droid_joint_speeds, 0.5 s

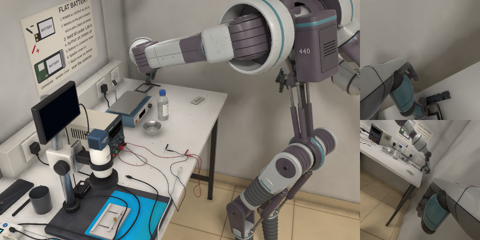R joints -34 13 43 138 79 -62 -53, 255 -387 76, 23 13 -97, 84 47 26, 0, tips 29 54 100, 26 60 154, 8 54 93. L joints 85 12 -86 49 77 -43 -19, 905 -21 3, 4 15 -99, -61 79 9, 34, tips 23 -20 139, 23 -96 140, 9 -54 93. Torso joints 516. Base. Camera -591 1029 872, 64 -55 -53, -65 -76 0

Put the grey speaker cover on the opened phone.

[0.00, 0.00, 0.00, 0.00, 0.00, 0.00, 0.00, 1.00, 0.000, 0.000, 0.000, 0.000, 0.000, 0.000, 0.000, 0.000, 0.000, -0.01, 0.08, -0.04, 0.23, -0.13, -0.01, 0.22, 0.71, 0.000, 0.000, 0.000, 0.000, 0.000, 0.000, 0.000, 0.000, 0.000, 0.000, 0.000, 0.000, 0.000]
